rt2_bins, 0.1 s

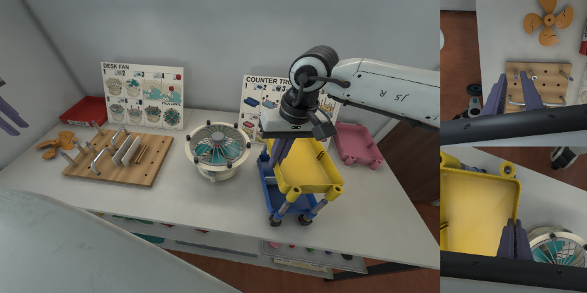R 464 -1 217, 0 0 -100, -42 91 1, 2. L 263 793 235, 0 0 -100, 91 42 0, 28. Base. Head 23 48. Camera 143 31 598, 62 26 -74, 39 -92 0

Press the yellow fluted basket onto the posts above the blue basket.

0 127 128 123 128 127 128 255 128 128 128 128 128 128 200 128 128 128 128 128
